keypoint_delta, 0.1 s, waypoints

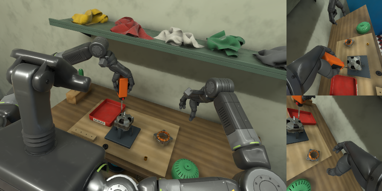R 249 456 573, 0 100 0, -23 0 97, 68, tips 15 6 124, 23 88 126, 6 88 125, -10 40 66, -21 39 59. L -54 428 671, -2 100 0, -99 -2 -15, 37, tips 15 -22 124, 21 -76 125, 4 -72 126, -13 -69 121, -28 -87 110. Base. Camera 711, 6 56 83, 99 -11 0

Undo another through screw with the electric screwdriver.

R500500500499500501499501501t500500500i500500500m500500500r500500500l499501499 L501508500516499501485499498t504460484i499519496m500514496r500504499l500500500 B501500500
